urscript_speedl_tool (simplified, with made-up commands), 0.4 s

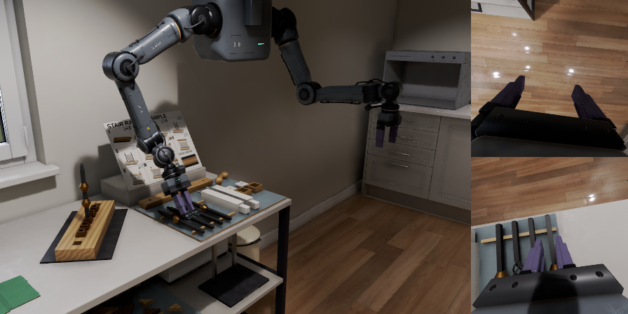R -174 609 1318, 42 83 -37, -66 0 -75, 25. L 614 422 1568, 0 100 0, 74 0 67, 94. Camera 698, 0 30 95, 100 0 0

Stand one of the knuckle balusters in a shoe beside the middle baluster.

right: speedl(in_tool([-0.059, 0.001, 0.084, 0.00, -0.01, 0.00]), a=5)
right: rq_move(186)
left: speedl(in_tool([0.000, 0.000, 0.000, 0.00, 0.00, 0.00]), a=5)
left: rq_move(0)
